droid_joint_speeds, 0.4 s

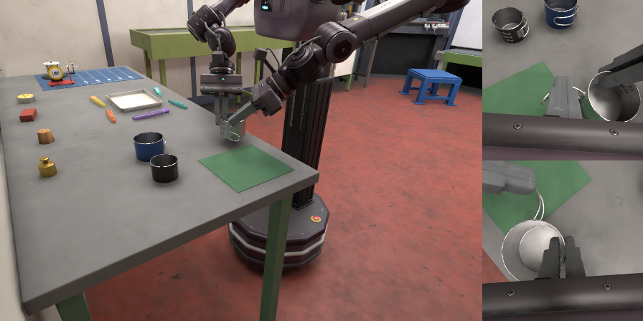R joints 58 -11 -65 62 -63 -43 -101, 508 234 65, 28 38 -88, 82 -58 0, 6. L joints 47 88 -72 112 -19 3 -107, 520 310 94, 62 -44 -65, -57 -82 0, 0. Torso joints 759. Camera 925 869 364, -53 -69 -48, -80 60 3

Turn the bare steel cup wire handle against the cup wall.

[0.00, 0.00, 0.00, 0.00, 0.00, 0.00, 0.00, 1.00, -0.02, -0.21, -0.01, -0.15, 0.03, -0.07, -0.05, 1.00, 0.000]
